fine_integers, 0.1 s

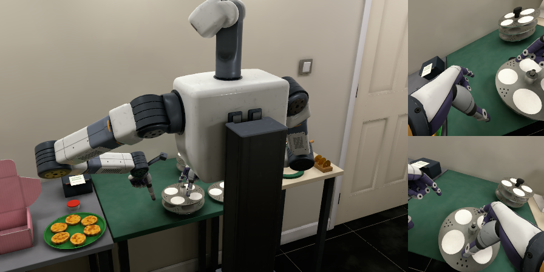R 432 -14 100, 4 43 -90, 100 -9 0, 72, tips 15 -12 123, 15 106 124, 6 44 74, -10 40 65, -22 39 60. L 451 133 109, 0 -26 -97, -100 0 0, 72, tips 15 12 123, 15 -105 123, 6 -44 74, -10 -40 66, -22 -39 59. Base. Camera -887 499 937, 84 -38 -39, -41 -91 1
43183,-1388,10017,-20685,-18972,-4650,7220,1520,-1231,12298,1480,10584,12358,640,4394,7435,-971,3989,6500,-2151,3941,5959,45054,13289,10871,20815,-20822,2766,7198,1522,1248,12268,1512,-10537,12331,648,-4362,7379,-1021,-4029,6565,-2170,-3911,5918,0,0,0

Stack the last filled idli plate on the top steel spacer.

43084,-2843,10265,-20757,-18963,-4638,7231,1530,-1183,12316,1485,10583,12374,641,4396,7447,-975,4028,6542,-2128,3949,5955,45219,12702,13004,20718,-20912,2761,7233,1519,1234,12282,1524,-10550,12356,648,-4355,7341,-1026,-4019,6565,-2104,-3945,5841,0,-7,1
